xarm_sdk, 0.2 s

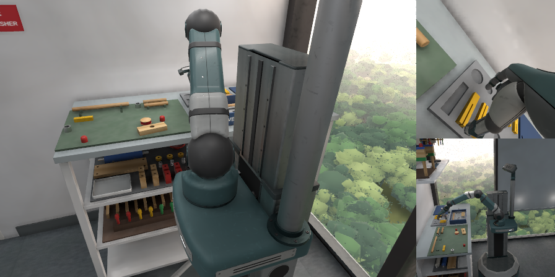R -89 -667 60, -18 -1 -98, 0 -100 1, 51, tips 15 1 124, 15 92 125, 7 43 74. Base. Camera 221 479 460, -27 -83 -49, -95 31 1
arm.set_servo_cartesian([-88.6, -666.6, 59.6, 179.2, 10.4, 0.1])
arm.set_gripper_position(452)
arm.move_thumb(15.1, 1.5, 124.1)
arm.move_index(14.9, 91.7, 124.9)
arm.move_middle(6.6, 43.4, 73.7)
base.move(0.0, 0.0, 0.0)

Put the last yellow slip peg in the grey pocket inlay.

arm.set_servo_cartesian([-88.6, -666.6, 61.1, 179.3, 10.4, 0.0])
arm.set_gripper_position(454)
arm.move_thumb(15.3, 1.4, 124.0)
arm.move_index(14.9, 91.8, 124.9)
arm.move_middle(6.6, 43.5, 74.2)
